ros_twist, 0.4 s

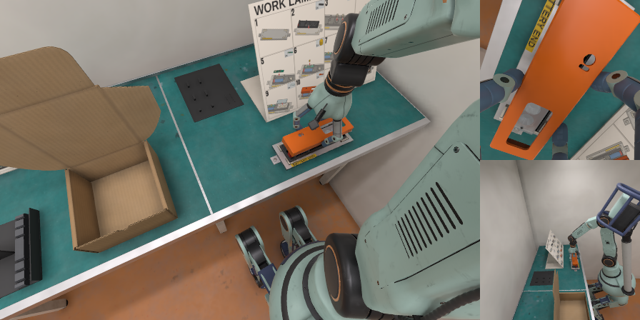R 289 -145 62, 0 0 -100, 100 0 0, 70, tips 0 -47 147, 35 20 146, -35 20 146. Base. Head -25 63. Camera 64 184 547, 41 -19 -89, -42 -91 0

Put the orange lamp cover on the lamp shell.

twist: {linear: {x: -0.001, y: 0.000, z: -0.038}, angular: {x: 0.01, y: 0.02, z: 0.00}}
gripper: {position: 0.054}
thumb: {thumb_x: 0.000, thumb_y: 0.000, thumb_z: 0.000}
index: {index_x: 0.000, index_y: 0.000, index_z: 0.000}
middle: {middle_x: 0.000, middle_y: 0.000, middle_z: 0.000}
cmd_vel: {linear: {x: 0.000, y: 0.000}, angular: {z: 0.000}}
head: {pan: 0.00, tilt: 0.00}
